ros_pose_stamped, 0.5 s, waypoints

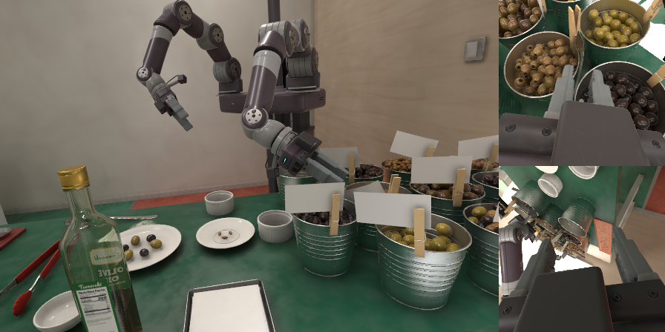R 456 -46 271, -3 73 -68, -61 -55 -57, 72. L 517 499 173, -11 85 -51, 97 -2 -24, 22. Camera 1052 690 376, -75 -60 -29, -61 79 -7
right_pose: {position: {x: 0.4561, y: -0.0455, z: 0.2708}, orientation: {x: -0.870, y: 0.290, z: 0.139, w: 0.374}}
right_gripper: {position: 0.0725}
left_pose: {position: {x: 0.5169, y: 0.4986, z: 0.1726}, orientation: {x: -0.661, y: -0.564, z: -0.272, w: 0.412}}
left_gripper: {position: 0.0223}

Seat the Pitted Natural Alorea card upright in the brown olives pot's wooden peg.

right_pose: {position: {x: 0.4562, y: -0.0456, z: 0.2708}, orientation: {x: -0.870, y: 0.290, z: 0.139, w: 0.374}}
left_pose: {position: {x: 0.5156, y: 0.5083, z: 0.1651}, orientation: {x: -0.661, y: -0.567, z: -0.274, w: 0.409}}
left_gripper: {position: 0.0173}
